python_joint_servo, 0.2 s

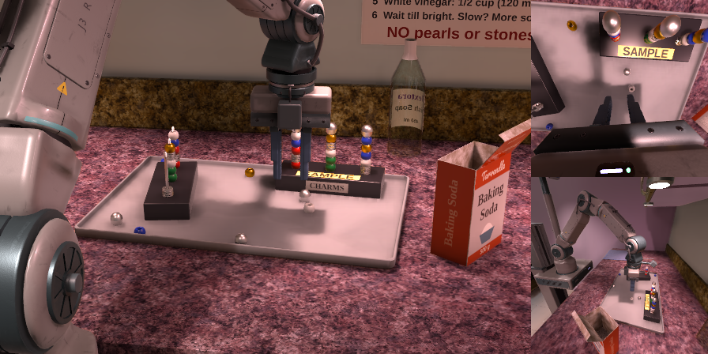R joints 1 38 -26 91 19 56 -36, 587 -175 72, -1 1 -100, 6 -100 -1, 27. Torso joints 544. Base. Camera -440 -298 494, 91 14 -39, 15 -99 -1
arm.servo_j([0.009, 0.664, -0.456, 1.580, 0.336, 0.983, -0.632])
arm.gripper.move(0.027)
torso.move(0.544)
base.move(0.000, 0.000, 0.000)

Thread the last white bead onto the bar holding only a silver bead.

arm.servo_j([0.060, 0.712, -0.441, 1.555, 0.349, 0.956, -0.673])
